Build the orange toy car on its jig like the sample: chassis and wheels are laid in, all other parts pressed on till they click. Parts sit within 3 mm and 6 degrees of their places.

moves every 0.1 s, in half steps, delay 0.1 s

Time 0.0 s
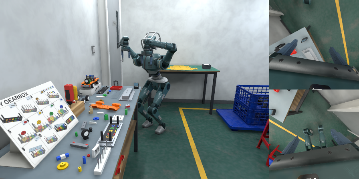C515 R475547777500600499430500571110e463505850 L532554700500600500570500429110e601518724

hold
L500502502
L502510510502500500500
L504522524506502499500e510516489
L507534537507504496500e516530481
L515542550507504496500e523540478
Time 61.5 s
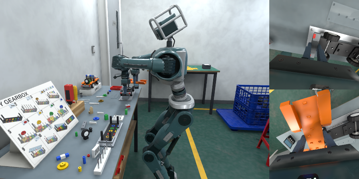C515 R504595658500600500468500405058e563533703 L481605606499600500511500599019e477531533

L500508500
L500508500
L500508500
L500506500
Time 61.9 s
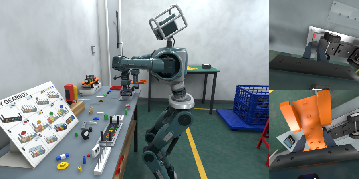C515 R504595658500600500468500405058e563533703 L481607606499600500511500599019e477532534

L500506500
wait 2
L500512500
L500520500
L500528500
L500534500
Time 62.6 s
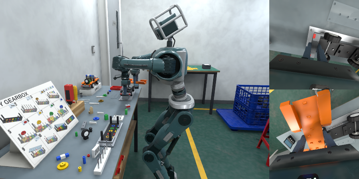C515 R504595658500600500468500405058e563533703 L481607606499600500511500599019e477532534

L500536500
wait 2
L500532500
L500520500
L500508500
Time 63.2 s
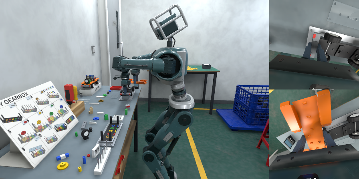C515 R504595658500600500468500405058e563533703 L481607606499600500511500599019e477532534

L500506500
hold
hold
hold
L500506500502502500514
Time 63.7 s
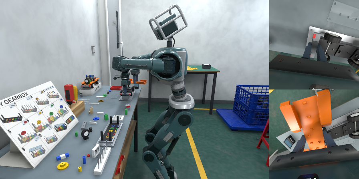C515 R504595658500600500468500405058e563533703 L481607606499600500511500599019e477532534

hold
L500504500500500500500
hold
R500496500 L500494500
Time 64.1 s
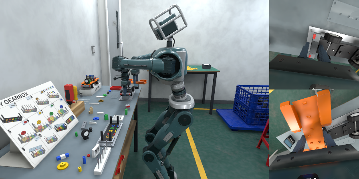C515 R504595658500600500468500405058e563533703 L481608606499600500512500599033e477533534

R500476498500496500500 L497470497
R499456496500488500500 L493448487500500500540
R498464490500474500500 L478452456500498500540
R494488485500460500500 L464472424500496500540
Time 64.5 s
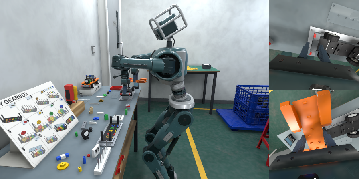C515 R503590657500600500472500404058e563532703 L480602605499600500511500599034e477529532

R494504483500454500500 L455492404500494498540
R494508483500452500500 L453504398500494498540e493488399
R496508483500454500500e483494496 L453510396500494500540
R496508483500454500500e481492499 L452510399500494500538
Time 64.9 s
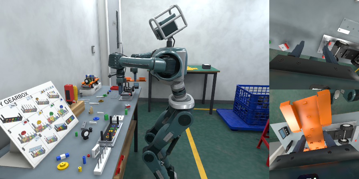C515 R502589654500600500502500400058e560532703 L472599586499600500508500600070e474526514

R494508483500454500500 L452510399500494500500
R494510483500454500500 L452510399500494500500
R494508485500454500500 L452510399498494500500
R496506484500454500500 L452510399498494500500
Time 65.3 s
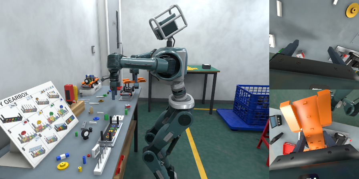C515 R501591651500600500536500407058e555531702 L462601565499600501503499600106e476526494

R496508483498454500500 L454508400500494500500
R494508483498454500500 L452508399500494500500
R494508483500454500500 L451510397498494500500
R494508483500454500500 L452510399498494500500
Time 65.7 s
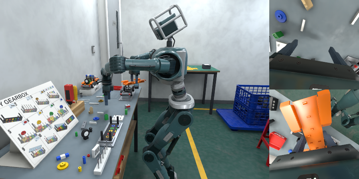C515 R500593647500600500565500424058e552531702 L452603543499600501499499600108e482527477

R496508483500454500500e483494498 L452510399500494500500e527502454
R496508484500452500500e480492495 L452508399500494500500
R494508483500452500500 L452508399500494500500
R494508483498454500500 L452510399498494500500
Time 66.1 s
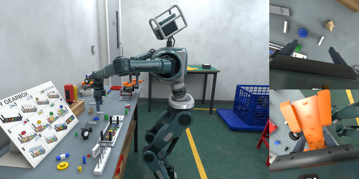C515 R499594644500600500587500451058e547530701 L442605522499600501495499600108e488528467

R496508484498456500500 L450510399499494502500
R496508484500460500500 L452510399499494502500
R497514488500470500500 L454514402500494500500
R498518492500482500500 L459520413500496500500
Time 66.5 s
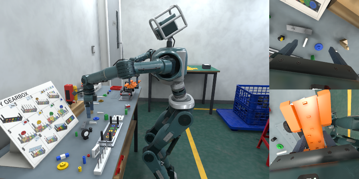C515 R498596640500600499598500481058e543531700 L432606500499600500490500600108e493531461

R500514498 L473528443
L487530472498498500500
L496522493
L498508500
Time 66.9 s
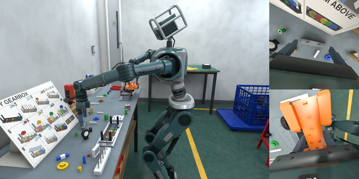C515 R498599639500600500599500489058e542531699 L426612487500600500488500599108e493534461

hold
hold
hold
hold
